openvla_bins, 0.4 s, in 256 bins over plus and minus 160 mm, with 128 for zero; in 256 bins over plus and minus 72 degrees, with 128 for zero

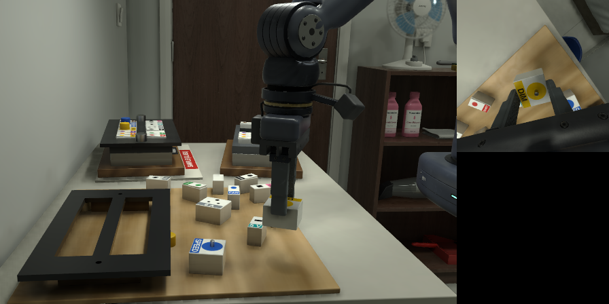R 75 65 643, -2 97 23, -30 21 -93, 44. Base. Camera 308, 2 -97 -23

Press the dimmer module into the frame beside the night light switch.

127 75 179 128 145 132 78 128 128 128
